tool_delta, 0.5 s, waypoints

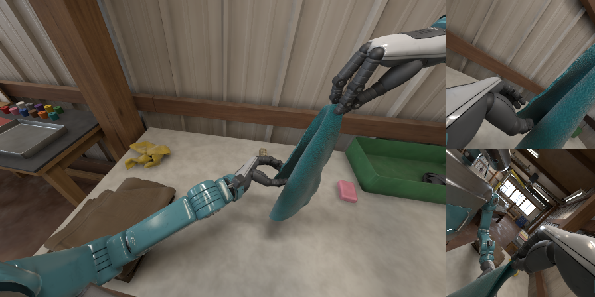R 200 143 267, -42 91 2, -90 -42 5, 0, tips 13 39 125, 22 48 125, 5 44 124. L 161 367 303, 98 21 -5, -5 0 -100, 33, tips 15 -23 124, 21 -71 126, 4 -71 125. Base. Head 18 42. Camera 580, 0 67 74, 100 0 0

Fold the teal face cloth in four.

R500500500t503515494i498492497m500499500 L500503500500500500488t500494500i500508500m500508500 B500500500 E499500
